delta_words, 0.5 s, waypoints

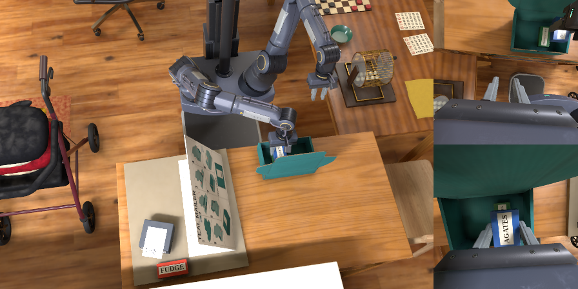R 298 1610 670, 1 98 -18, -99 -1 -14, 54. L 451 1490 867, 3 97 -25, -99 0 -14, 30. Base. Camera 2575, 2 92 40, 100 -2 0

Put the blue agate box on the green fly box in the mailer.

R right 10 down 9 near 6 tipnear 1 ccw 1 close 5 L left 1 tipaway 0 B500500500
